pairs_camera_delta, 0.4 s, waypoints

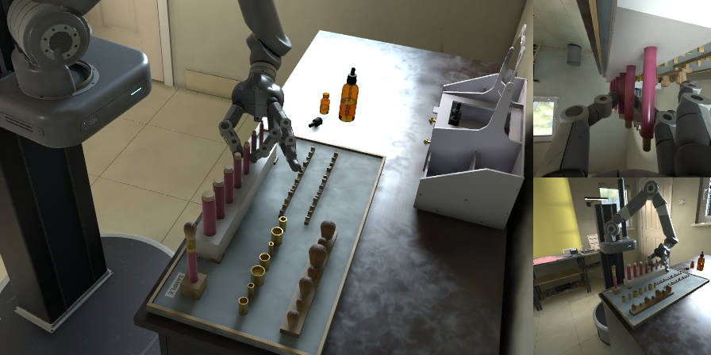R -40 -54 1245, -17 90 -41, 99 13 -11, 10, tips 0 -16 176, 30 103 174, 0 16 179, -30 94 176. Base. Camera 865, 3 -77 -64

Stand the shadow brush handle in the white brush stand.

position x=+0 y=+0 z=+0 grip=+12 thumb thumb_x=+0 thumb_y=-10 thumb_z=+0 index index_x=+0 index_y=+4 index_z=-3 middle middle_x=+0 middle_y=+8 middle_z=+0 ring ring_x=+0 ring_y=+7 ring_z=-4
